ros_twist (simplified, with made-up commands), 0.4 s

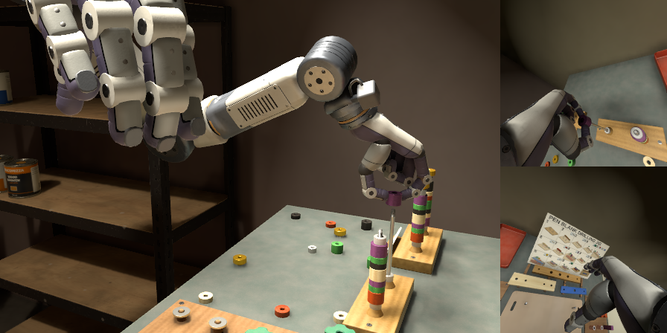R 633 53 355, 0 0 -100, 100 0 0, 96, tips 15 -12 123, 21 106 124, 4 106 125, -13 107 122, -28 104 102. L 535 541 158, 0 0 -100, -56 -83 0, 8, tips 18 -30 106, 18 -62 109, 7 -45 63, -10 -43 56, -22 -42 51. Camera 870 -72 387, -70 67 -25, 69 72 0

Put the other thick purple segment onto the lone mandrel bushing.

right_twist: {linear: {x: 0.000, y: 0.000, z: 0.000}, angular: {x: 0.00, y: 0.00, z: 0.00}}
right_gripper: {position: 0.096}
right_thumb: {thumb_x: 0.000, thumb_y: 0.000, thumb_z: 0.000}
right_index: {index_x: 0.000, index_y: 0.000, index_z: 0.000}
right_middle: {middle_x: 0.000, middle_y: 0.000, middle_z: 0.000}
right_ring: {ring_x: 0.000, ring_y: 0.000, ring_z: 0.000}
right_little: {little_x: 0.000, little_y: 0.000, little_z: 0.000}
left_twist: {linear: {x: 0.000, y: 0.001, z: -0.018}, angular: {x: 0.00, y: 0.00, z: 0.00}}
left_gripper: {position: 0.000}
left_thumb: {thumb_x: 0.000, thumb_y: 0.000, thumb_z: 0.000}
left_index: {index_x: 0.000, index_y: 0.000, index_z: 0.000}
left_middle: {middle_x: 0.000, middle_y: 0.000, middle_z: 0.000}
left_ring: {ring_x: 0.000, ring_y: 0.000, ring_z: 0.000}
left_little: {little_x: 0.000, little_y: 0.000, little_z: 0.000}
